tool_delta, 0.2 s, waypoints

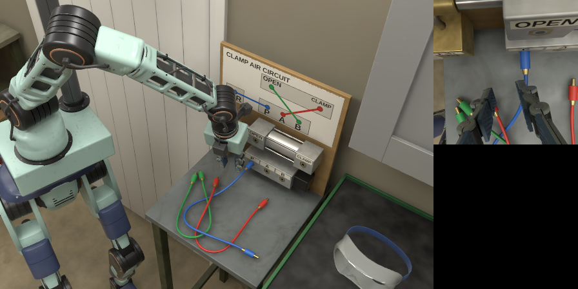R 50 982 875, 11 96 24, 91 -1 -41, 32. Base. Camera 1075, 1 72 69, 100 -1 0

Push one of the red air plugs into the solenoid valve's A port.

R480471507505491482500 B500500500
